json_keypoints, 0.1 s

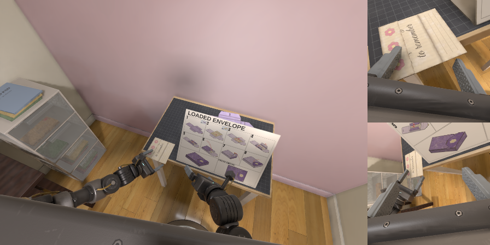R 358 -16 177, 66 39 -64, -8 -81 -58, 110. L 477 219 2, 73 -45 -52, -64 -71 -29, 91. Base. Camera 120 10 833, 60 9 -79, 15 -99 0
{"right": {"points": [279.0, -62.4, 254.2, 363.7, 37.2, 215.0, 353.2, -68.3, 139.7]}, "left": {"points": [389.5, 273.1, 64.8, 441.3, 180.1, -13.6, 512.4, 258.8, 18.4]}, "base": [0.0, 0.0, 0.000]}

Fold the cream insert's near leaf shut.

{"right": {"points": [281.4, -61.9, 253.4, 366.0, 37.6, 213.9, 355.2, -68.0, 138.8]}, "left": {"points": [390.1, 262.8, 55.9, 446.5, 175.1, -24.4, 510.6, 257.7, 3.3]}, "base": [0.1, 0.0, 0.000]}
